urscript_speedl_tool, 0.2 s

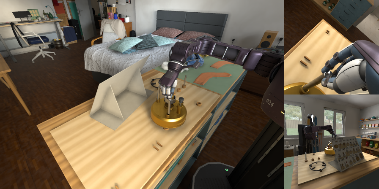R 117 361 494, 7 100 -5, -69 2 -72, 0, tips 12 32 105, 22 48 106, 4 37 102, -8 36 47, -18 35 43. Base. Camera 573, -1 58 82, 100 1 0

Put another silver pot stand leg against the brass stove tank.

speedl(in_tool([-0.007, -0.002, -0.002, -0.01, -0.06, 0.00]), a=5)
rq_move(255)
set_thumb([0.000, 0.000, 0.000])
set_index([0.000, 0.000, 0.000])
set_middle([0.000, 0.000, 0.000])
set_ring([0.000, 0.000, 0.000])
set_little([0.000, 0.000, 0.000])
set_base([0.000, 0.000, 0.00])
